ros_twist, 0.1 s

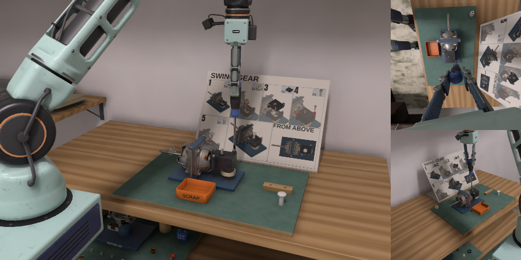R 565 -254 289, -1 0 -100, 99 16 -1, 31. Base. Camera -453 -464 533, 90 29 -34, 30 -95 0

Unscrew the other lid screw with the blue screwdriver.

twist: {linear: {x: 0.004, y: -0.001, z: 0.000}, angular: {x: -0.02, y: 0.02, z: 0.46}}
gripper: {position: 0.001}
cmd_vel: {linear: {x: 0.000, y: 0.000}, angular: {z: 0.00}}
